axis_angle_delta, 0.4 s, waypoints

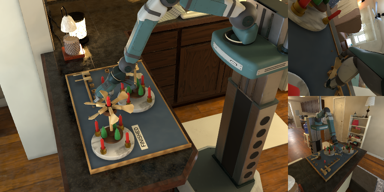R 657 -177 974, 7 -39 -92, 98 22 -2, 53, tips 15 0 124, 15 92 126, 7 45 63. Base. Camera 955 994 2008, -31 -70 -65, -91 41 -1

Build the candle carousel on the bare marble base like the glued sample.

position: 0.2 2.1 -2.5; rotation: -0.40 -0.14 0.90 3.8; gripper: 3.8; thumb: 0.0 1.7 0.0; index: 0.1 -1.4 0.1; middle: 0.0 0.0 0.0
base: 0.0 0.0 0.0
